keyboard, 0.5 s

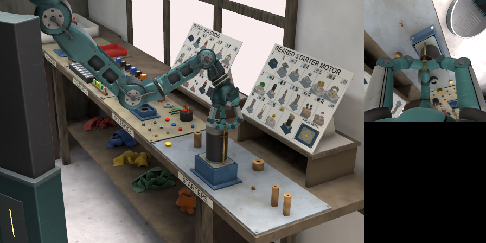R 137 746 1643, 0 100 0, -89 0 46, 8, tips 0 -13 136, 9 5 136, -12 7 136. Base. Camera 951, 0 40 92, 100 0 0

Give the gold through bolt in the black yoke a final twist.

> e39 x8 thumb 0 3 -1 index -2 0 -3 middle 3 -1 -2
